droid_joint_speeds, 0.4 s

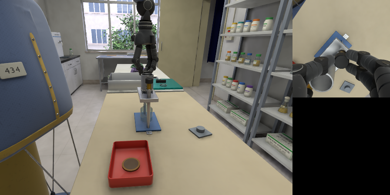R joints 121 -9 -89 105 -77 28 149, 459 318 237, 0 0 -100, 52 85 0, 20, tips 0 -24 176, 15 18 177, -15 20 178. Torso joints 557. Base. Camera 626 -398 368, -20 92 -34, 97 22 2

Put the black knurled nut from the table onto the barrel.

[0.13, 0.01, -0.07, 0.00, 0.14, 0.11, -0.13, 0.96, 0.000, -0.046, 0.018, 0.000, 0.023, 0.007, 0.000, 0.034, 0.012, 0.003, 0.000, 0.000, 0.000]
